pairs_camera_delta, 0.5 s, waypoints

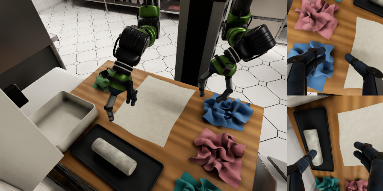R -79 48 606, -4 78 62, 57 -49 66, 86, tips 0 -52 146, 12 51 147, -12 51 147. L 255 1 647, -23 91 36, -92 -32 22, 44, tips 0 31 145, 12 -30 146, -12 -30 146. Base. Camera 600, -7 -69 -72

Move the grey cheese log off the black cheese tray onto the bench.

R: position x=-18 y=+80 z=-32 rotation rx=-3.7 ry=-0.1 rz=+0.2 grip=-4 thumb thumb_x=+0 thumb_y=+3 thumb_z=+0 index index_x=+0 index_y=-2 index_z=+0 middle middle_x=+0 middle_y=-2 middle_z=+0 | L: position x=+0 y=-1 z=+0 grip=+1 thumb thumb_x=+0 thumb_y=+0 thumb_z=+0 index index_x=+0 index_y=+0 index_z=+0 middle middle_x=+0 middle_y=+0 middle_z=+0 | base forward=+0 left=+0 turn_left=+0.0
